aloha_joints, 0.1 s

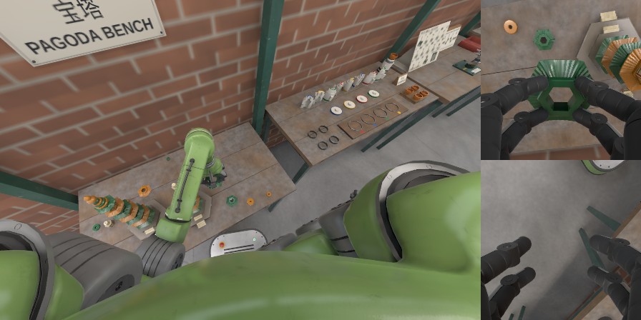R joints 74 -43 84 72 119 149 -10, 167 -502 319, 0 0 -100, 58 81 0, 57, tips 18 -37 146, 18 36 147, -18 36 146, -18 -36 147. L joints -25 -45 89 70 60 -147 4, 371 65 325, 1 0 -100, -16 99 -1, 25, tips 19 20 146, 18 -20 145, -18 -20 145, -18 21 145. Torso joints 821. Base. Camera 97 -8 951, 48 -7 -87, -15 -99 0
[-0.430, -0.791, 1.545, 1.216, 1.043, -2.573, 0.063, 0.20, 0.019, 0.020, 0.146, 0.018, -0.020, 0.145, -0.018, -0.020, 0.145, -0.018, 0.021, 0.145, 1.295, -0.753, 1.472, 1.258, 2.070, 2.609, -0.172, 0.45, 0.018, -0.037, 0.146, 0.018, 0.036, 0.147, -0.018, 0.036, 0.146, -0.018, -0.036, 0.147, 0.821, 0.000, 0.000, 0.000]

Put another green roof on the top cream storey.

[-0.437, -0.794, 1.548, 1.216, 1.042, -2.574, 0.069, 0.08, 0.018, 0.003, 0.139, 0.018, 0.005, 0.135, -0.018, 0.004, 0.135, -0.018, -0.005, 0.135, 1.301, -0.747, 1.469, 1.253, 2.074, 2.607, -0.175, 0.45, 0.018, -0.037, 0.146, 0.018, 0.036, 0.147, -0.018, 0.037, 0.147, -0.018, -0.037, 0.147, 0.821, -0.003, 0.046, 0.082]
